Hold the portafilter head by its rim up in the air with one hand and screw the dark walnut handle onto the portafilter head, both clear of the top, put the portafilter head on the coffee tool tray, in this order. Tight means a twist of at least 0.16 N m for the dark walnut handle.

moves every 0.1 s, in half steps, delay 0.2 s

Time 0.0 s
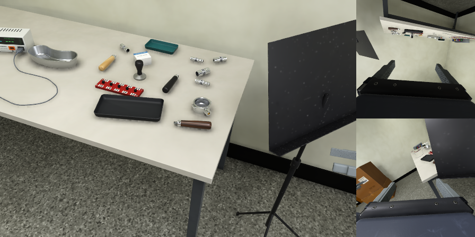C541 R603637376410518539543542580110e650600280 L465630289493513599400497494110e546611236

hold
B500502498
B500507491
B500515482
B500523474
B501530466
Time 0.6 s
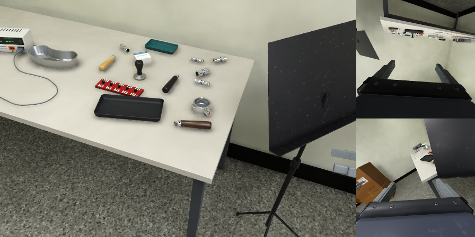C541 R603637375411518541545542579110e647600277 L462630291496514599400496496110e541611236

B501537457
B502542451
B502549443
B503554436
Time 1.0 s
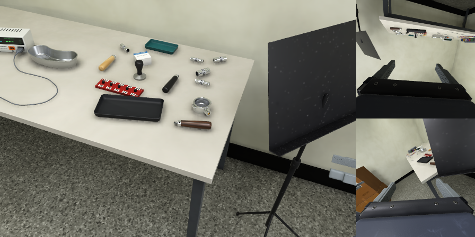C541 R599637369416518552554542573110e631600267 L450630303508513599400497509110e522611239

B503558431
B504562428
B504566423
B504567422
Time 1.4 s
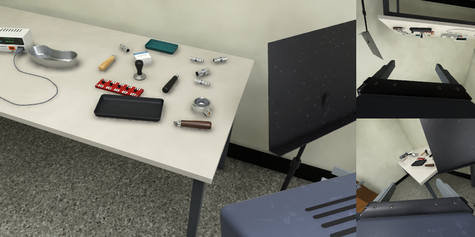C541 R593637360429518568568542560110e603600254 L433630327529513595404496529110e490611250

B504569419
R499500503 B505570418
B505568420
B505567422
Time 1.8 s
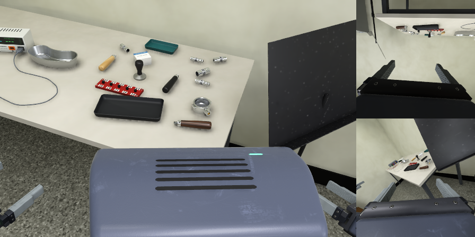C541 R583636352448518584581542541110e566600247 L420630360551513585415497552110e456611271

B504566423
B503562427
B503559430
B503555436
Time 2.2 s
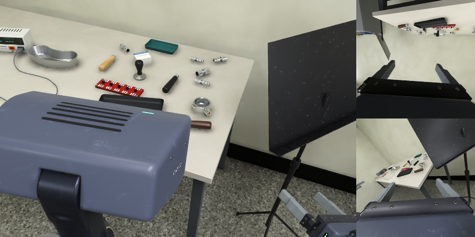C541 R572637347469518593588542521110e531600249 L415630393570513570429497571110e429611298

B503550442
B502545447
B501539453
B501531463
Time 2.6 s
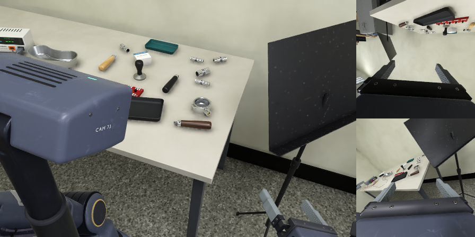C541 R563637346487518598590542504110e504600256 L417630419581514556444497582110e413611323

B501526470
B500518479
B500511487
hold
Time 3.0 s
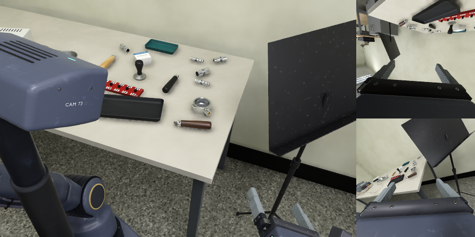C541 R558637345496518598591542496110e492600261 L420630432586514548451497587110e407611336

hold
hold
hold
hold
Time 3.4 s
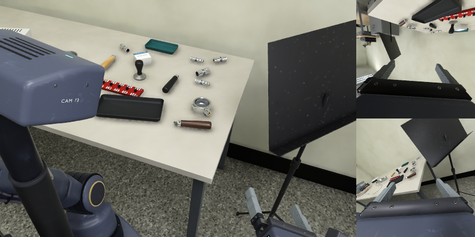C541 R558637345497518598590542495110e491600262 L420630433587513548452497588110e407611338

R496502513501496493460 L512502505499500503460
R491506527503492487460 L525506510498502505460
R488510539502488481460 L538510514499502507460
R483510547503484474460 L548512516498502510500
R480510550505482470460 L556514519497504513460
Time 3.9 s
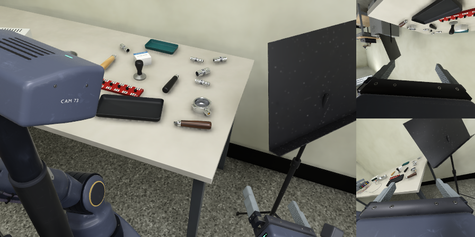C541 R556638349494517598593536499096e494600262 L424631435587516547453496588110e408610338

R479510548507482470474 L556518519498504514460
R477510547509482469500 L556520519498506514500
R478510545509482469500 L556520519496506515500
R479508542509482469500 L556520519496504515500
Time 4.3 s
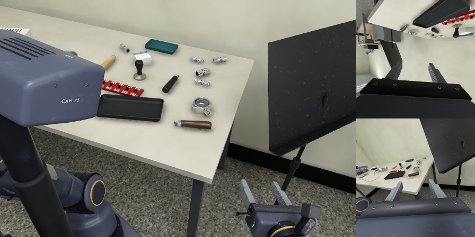C541 R551640361483515597598511516053e502599264 L438635439586527543457492590051e412607341

R479508539509482469500 L555522517497506517500
R477508538512482470500 L555524515497506517500
R478506536513484471500 L555524515496506518500
R479506533512484470500 L556524514496508520500
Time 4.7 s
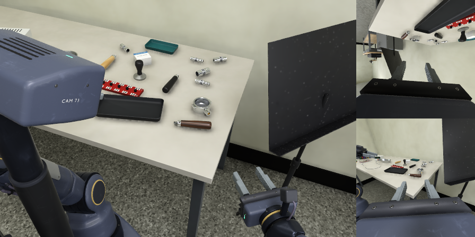C541 R547642369474514596595489528048e511599268 L449639443584537539462490592051e414604344

R479506533512482470500 L554524513496508520500
R479506533514482470500 L551526513496508518500
R478506531515484472500 L549524513496508518500
R477506530515484472500 L548524512496508520500
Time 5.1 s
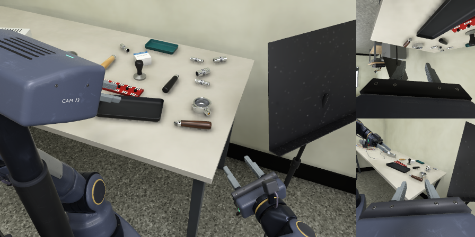C541 R542644377464512593585464538048e518600272 L461645446580551533469488594051e416601350

R479506529517484471500 L550524511496510520500
R480506528517484471500 L547522510496510518500
R479506530518484473500 L546522511496510518500
R479506529520484472500 L543520510496510518500
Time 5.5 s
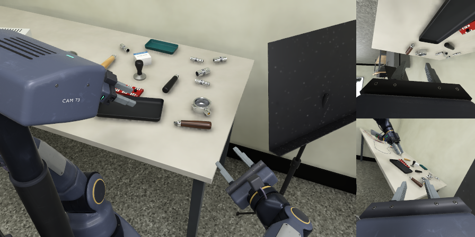C541 R538645384455509589570442541048e525601278 L473651449573563526478487597051e418599359

R480504528520484472500 L544520507495510521500
R481504525521486474500 L542518508496510518500
R480506528521486474500 L543516510496510518500
R480506528521484476500 L543516510494510519500
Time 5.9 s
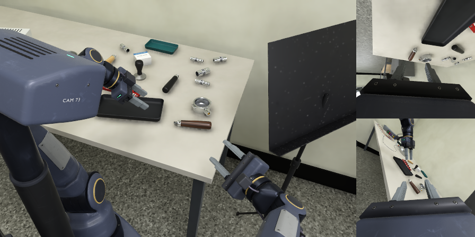C541 R533646391446507584551423539048e532602284 L483656451565574517487488598051e420597370

R482506527523484475500 L545516509494510519500
R483508529523486475500 L547516508493512517500
R481506530524486477500 L546516511495512516500
R484506530524486477500 L549516513495512516500
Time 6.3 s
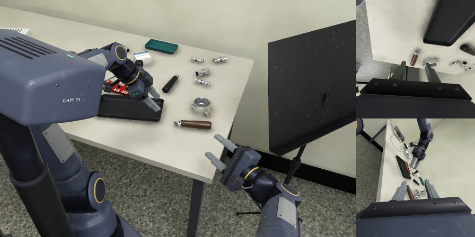C541 R529648398437504577528408527048e538605292 L494660454553584507498493600051e421597384

R484508530526486476500 L553516512495510516500
R485508532525488479500 L550518511495510516500
R487508531524490481500 L545518509496508513500
R490506525520490486500 L532520506497506508500
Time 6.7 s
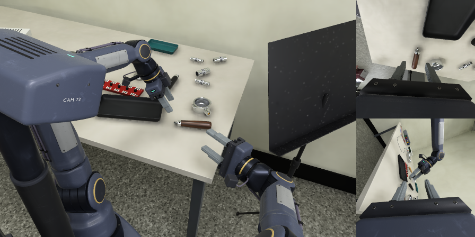C541 R526650404430502571511401513048e545610300 L504664456543590500506497600051e424601404

R493504517513492489500 L520518499498504505500
R496502509 L508510498499502503500
R498500501502500499500
R499498498 L499498498
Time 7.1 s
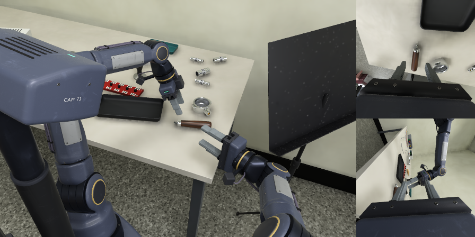C541 R524652410426500567500400501048e548613305 L511668458537593496510500599051e427604413

hold
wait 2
R500498496 L498498496
hold
hold
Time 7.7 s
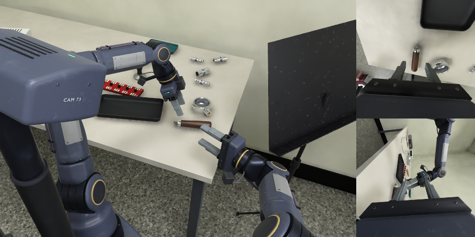C541 R524652410426500567500400500048e548613305 L511668458537593496510500599051e427603412

R499498498 L497498499
hold
hold
L505512497
